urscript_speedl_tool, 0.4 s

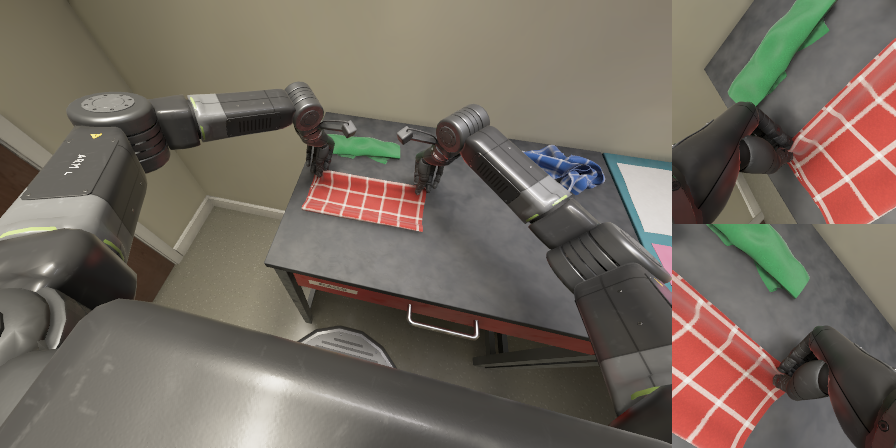R 220 538 437, -5 94 -34, 6 35 94, 0, tips 15 40 125, 17 51 126, 4 50 127, -13 47 122, -28 49 109. L -44 538 497, -13 94 -32, -36 -34 -87, 0, tips 13 -43 124, 23 -49 125, 4 -51 127, -13 -47 122, -28 -49 109. Base. Head 14 58. Camera 1409, 0 86 52, 100 0 0

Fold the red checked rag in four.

speedl(in_tool([0.001, 0.003, 0.016, 0.00, 0.00, 0.00]), a=5) # right
rq_move(255) # right
set_thumb([0.000, 0.000, 0.000]) # right
set_index([0.000, 0.000, 0.000]) # right
set_middle([0.000, 0.000, 0.000]) # right
set_ring([0.000, 0.000, 0.000]) # right
set_little([0.000, 0.000, 0.000]) # right
speedl(in_tool([0.002, 0.000, 0.015, 0.00, 0.00, 0.00]), a=5) # left
rq_move(255) # left
set_thumb([0.000, 0.000, 0.000]) # left
set_index([0.000, 0.000, 0.000]) # left
set_middle([0.000, 0.000, 0.000]) # left
set_ring([0.000, 0.000, 0.000]) # left
set_little([0.000, 0.000, 0.000]) # left
set_base([0.000, 0.000, 0.000])
set_head([0.00, 0.00])
